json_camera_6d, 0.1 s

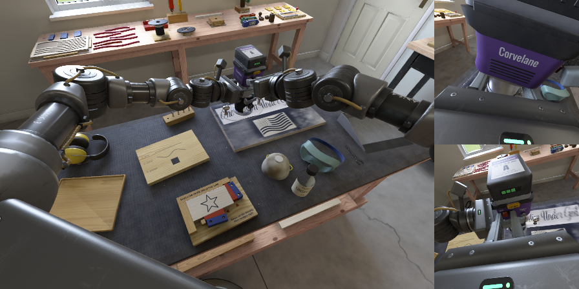R 117 -205 664, -39 -35 85, 90 -33 28, 17. L 111 -215 758, 79 -26 56, 58 63 -52, 61. Base. Head 20 50. Camera 668, 0 -64 -77
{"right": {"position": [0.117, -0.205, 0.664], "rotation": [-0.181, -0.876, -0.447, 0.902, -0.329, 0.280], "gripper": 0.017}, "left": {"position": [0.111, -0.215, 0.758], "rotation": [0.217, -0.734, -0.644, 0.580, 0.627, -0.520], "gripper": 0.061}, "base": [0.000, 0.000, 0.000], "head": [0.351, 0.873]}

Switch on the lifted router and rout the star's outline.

{"right": {"position": [0.124, -0.207, 0.664], "rotation": [-0.180, -0.875, -0.450, 0.902, -0.329, 0.278], "gripper": 0.017}, "left": {"position": [0.110, -0.217, 0.752], "rotation": [0.209, -0.731, -0.650, 0.580, 0.628, -0.519], "gripper": 0.051}, "base": [0.000, 0.000, 0.000], "head": [0.350, 0.873]}
